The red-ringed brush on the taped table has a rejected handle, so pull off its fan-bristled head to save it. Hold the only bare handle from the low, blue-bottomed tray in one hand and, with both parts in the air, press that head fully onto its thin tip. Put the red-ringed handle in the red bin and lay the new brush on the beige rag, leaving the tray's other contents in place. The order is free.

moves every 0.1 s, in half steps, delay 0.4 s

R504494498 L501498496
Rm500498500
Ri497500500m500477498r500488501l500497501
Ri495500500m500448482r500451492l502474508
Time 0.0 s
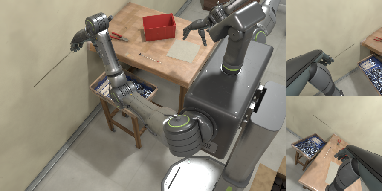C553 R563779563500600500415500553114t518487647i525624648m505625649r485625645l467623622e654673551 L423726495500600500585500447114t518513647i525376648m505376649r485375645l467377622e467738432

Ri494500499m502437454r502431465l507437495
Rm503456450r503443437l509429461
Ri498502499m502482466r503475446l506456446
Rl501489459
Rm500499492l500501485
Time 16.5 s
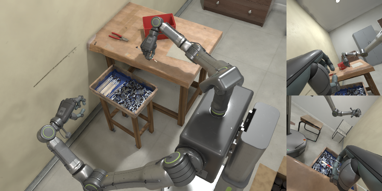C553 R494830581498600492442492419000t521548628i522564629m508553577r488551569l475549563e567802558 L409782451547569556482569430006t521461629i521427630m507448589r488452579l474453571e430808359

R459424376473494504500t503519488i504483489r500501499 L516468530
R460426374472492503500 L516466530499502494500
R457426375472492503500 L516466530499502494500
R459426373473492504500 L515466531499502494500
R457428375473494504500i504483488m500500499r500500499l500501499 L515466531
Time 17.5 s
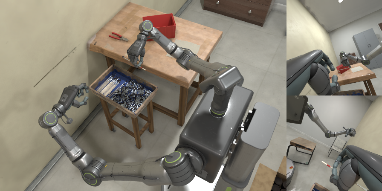C553 R475801533495592462448465422000t521548628i522564630m508554575r488551567l474550561e553806550 L414771462552567553483568429006t521461629i521427630m507448589r488452579l474453571e428803371

R459428376473494504500 L516470527499502497500
R460428374473494504500 L515472524499502497500
R460428374473492504500 L514472523499502497500
R460428374473492504500 L511476519
R460430374473492504500 L511480517499500497500
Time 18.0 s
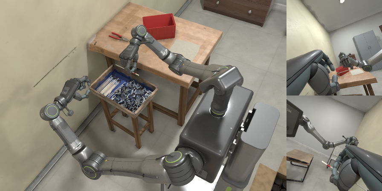C553 R466787509495584446453451427000t521548628i522564630m508554575r488551567l474550561e540809542 L417765468555566551484568428006t521461629i521427630m507448589r488452579l474453571e428799377

R461432380475494505500 L510482514499500497500
R465438389476496504500 L510484511
R472448410481496504500 L508488510
R480462432484498502500 L506490509
R488474459
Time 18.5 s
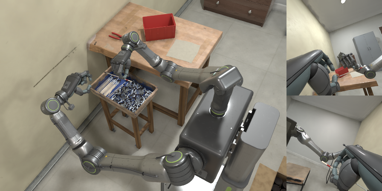C553 R457773485496574433458437434000t521548628i522564630m508554575r488551567l474550561e526810529 L420760473557565550485568428006t521461629i521427630m507448589r488452579l474453571e428796382

R495486478494500501500
hold
L503498499500502500500
R503498499499500502500
hold
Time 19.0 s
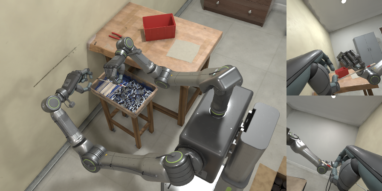C553 R452764470496566425460430440000t521548628i522564630m508554575r488551567l474550561e517810518 L420759474557565550485568428006t521461629i521427630m507448589r488452579l474453571e428795384

L503498499500500500500
hold
hold
R504500501
R505500503
hold
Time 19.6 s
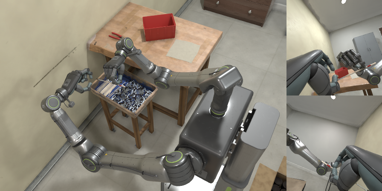C553 R452764469495565424461429441000t521548628i522564630m508553575r488551567l474550561e516810517 L420759474558565549485568428006t521461629i521427630m507448589r488452579l474453571e428795385

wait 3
L515510510500502500500
L528522523500504500500
L541536536500506500500
L547542542500506500500
L543540537
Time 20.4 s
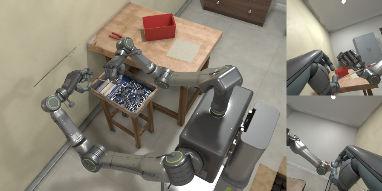C553 R452764470495565424461429441000t521548628i522564630m508554575r488551567l474550561e517810517 L420759474558565549485568428006t521461629i521427630m507448589r488452579l474453571e428795385

L537534531502504501500
L530528524
L527524520
L520516513500500500500
hold
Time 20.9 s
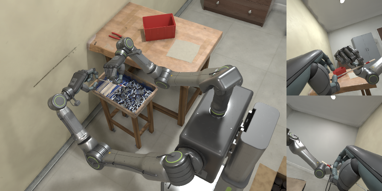C553 R452764470495565424461429441000t521548628i522564630m508553575r488551567l474550561e517810517 L427765480559565548483568428006t521461629i521427630m507448589r488452579l474453571e433800390

hold
hold
hold
hold
hold
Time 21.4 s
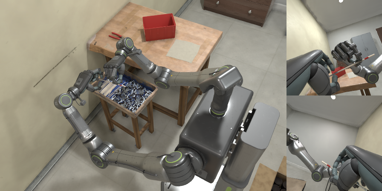C553 R452764470495565424461429441000t521548628i522564630m508553575r488551567l474550561e517810517 L431770484560565547482568429006t521461629i521427630m507448589r488452579l474453571e436805393

hold
L504496498
hold
hold
L503498499
hold
hold
L502500501
hold
L502500501
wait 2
Lt500495500i500504500
Lt500493500i501505500
Li501506500
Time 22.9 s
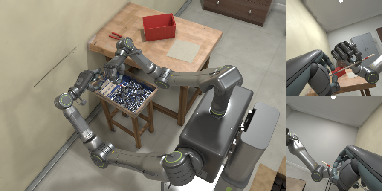C553 R452764470495565424461429441000t521548628i522564630m508554575r488551567l474550561e517810517 L432770484560565547482568429006t521461629i521427630m507448589r488452579l474453571e436805393

Lt500496499i501506499
Li500506500
Lt500497500i500505500
Lt500497500i500504500
Lt500501500i500501499
Lt501497497i501505497m500500499r500500498l501500499
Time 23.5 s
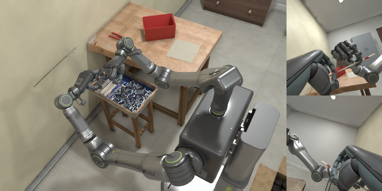C553 R452764470495565424461429441000t521548628i522564630m508554575r488551567l474550561e517810517 L432770484560565547482568429000t521454628i522433630m507449588r488452579l474453571e436805393

Lt501496497m500500497r500500497l501500497
Lt501494497i501506497m500500497r500500497
Lt501493497i501507497m500500497r500499497l500500497
Li502507496m500500497
Lt501492496i502508496r500499498l500499498
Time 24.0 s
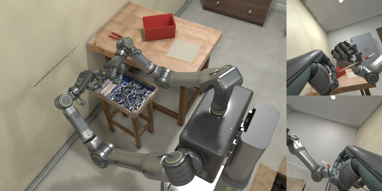C553 R452764470495565424461429441000t521548628i522564630m508553575r488551567l474550561e517810517 L432770484560565547482568429000t521453628i522437630m508449588r488452578l475453571e436805393

Lt501491495i502508495m500499498r500499498
hold
Lt501490495i500509495m500500498l500500499
L499500502
L492502505t502489494i501510494m500500498r500500498l500500499
